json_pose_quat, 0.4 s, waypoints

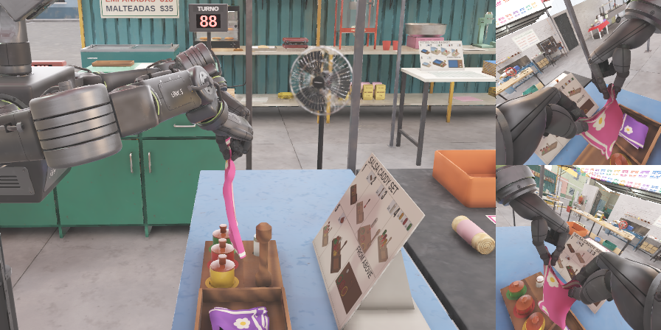R 475 -31 362, -8 38 -92, 91 40 9, 0, tips 13 31 105, 20 41 105, 6 42 105, -8 35 50, -18 34 45. L 476 45 362, -5 -27 -96, -94 33 -4, 0, tips 13 -32 105, 20 -42 105, 4 -39 106, -9 -36 47, -19 -35 43. Base. Camera 491 -1068 670, 2 95 -31, 100 -2 0
{"right": {"position": [0.475, -0.031, 0.362], "rotation": [0.139, -0.528, -0.826, -0.141], "gripper": 0.000, "thumb": [0.013, 0.031, 0.105], "index": [0.020, 0.041, 0.105], "middle": [0.006, 0.042, 0.105], "ring": [-0.008, 0.035, 0.050], "little": [-0.018, 0.034, 0.045]}, "left": {"position": [0.476, 0.045, 0.362], "rotation": [0.101, 0.572, -0.808, 0.098], "gripper": 0.000, "thumb": [0.013, -0.032, 0.105], "index": [0.020, -0.042, 0.105], "middle": [0.004, -0.039, 0.106], "ring": [-0.009, -0.036, 0.047], "little": [-0.019, -0.035, 0.043]}, "base": [0.000, 0.000, 0.000]}

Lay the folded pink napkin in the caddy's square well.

{"right": {"position": [0.514, -0.126, 0.350], "rotation": [0.135, -0.554, -0.809, -0.145], "thumb": [0.013, 0.040, 0.102], "index": [0.019, 0.038, 0.104], "middle": [0.005, 0.038, 0.104], "ring": [-0.009, 0.035, 0.049], "little": [-0.017, 0.034, 0.045]}, "left": {"position": [0.520, -0.050, 0.350], "rotation": [0.104, 0.546, -0.826, 0.096], "thumb": [0.014, -0.047, 0.099], "index": [0.018, -0.034, 0.102], "middle": [0.004, -0.032, 0.102], "little": [-0.018, -0.035, 0.043]}}
